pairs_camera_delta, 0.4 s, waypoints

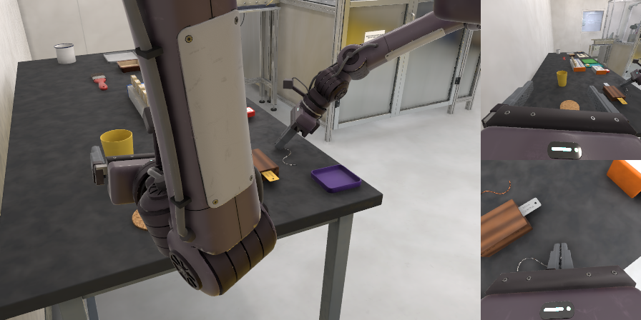R 107 -44 1124, -57 69 44, 11 -47 88, 2. L -144 -11 601, -39 -32 86, 92 -9 39, 110. Camera 1344, -2 -88 -47

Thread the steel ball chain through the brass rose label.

R: position x=+2 y=-3 z=-4 rotation rx=-0.9 ry=+0.9 rz=+0.5 grip=+4
